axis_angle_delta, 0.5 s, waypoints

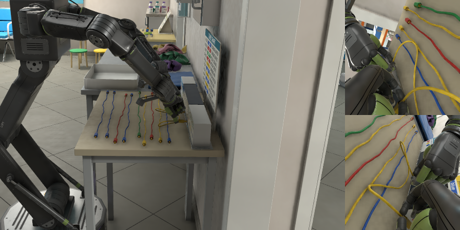R 587 -213 33, 43 2 -90, 2 100 3, 0, tips 17 36 107, 19 54 108, 7 44 68, -10 41 60, -22 40 54. L 590 -108 35, 50 -6 -86, 4 100 -5, 0, tips 17 -36 106, 19 -55 108, 6 -44 68, -10 -41 60, -22 -40 55. Base. Camera 469 -1667 597, 6 94 -34, 100 -5 3

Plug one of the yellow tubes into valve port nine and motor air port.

right position: 2.0 -0.1 0.1; rotation: 0.01 -0.98 -0.18 3.2; thumb: 0.0 0.3 -0.2; index: 0.0 -0.4 -0.2; middle: 0.0 0.0 0.0; ring: 0.0 0.0 0.1; little: 0.1 0.0 0.0
left position: 2.0 0.0 0.1; rotation: 0.08 -1.00 0.03 1.7; thumb: 0.0 -0.3 -0.2; index: 0.0 0.3 -0.2; middle: 0.0 0.0 -0.1; ring: 0.0 0.0 -0.1; little: 0.1 0.0 0.0
base: 0.0 0.0 0.0
